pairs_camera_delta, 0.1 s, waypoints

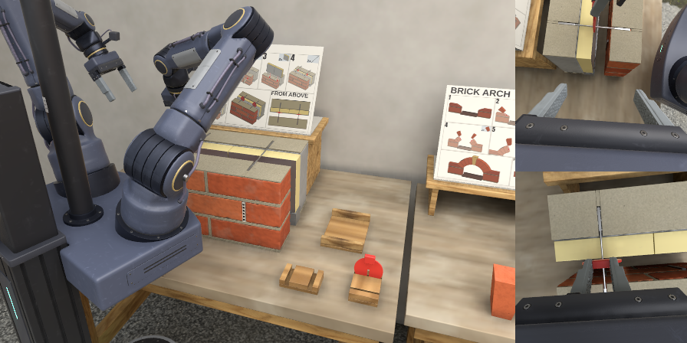R -204 -152 1349, 14 67 73, 94 14 -31, 25. L -419 -246 1361, 50 84 22, -34 42 -84, 101. Base. Camera 766, -2 -90 -44

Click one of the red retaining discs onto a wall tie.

R: position x=+1 y=+24 z=+12 rotation rx=+0.8 ry=+0.7 rz=-0.5 grip=-13 | L: position x=+0 y=+0 z=+0 rotation rx=+0.0 ry=-0.1 rz=+0.3 | base forward=+0 left=+0 turn_left=+0.0
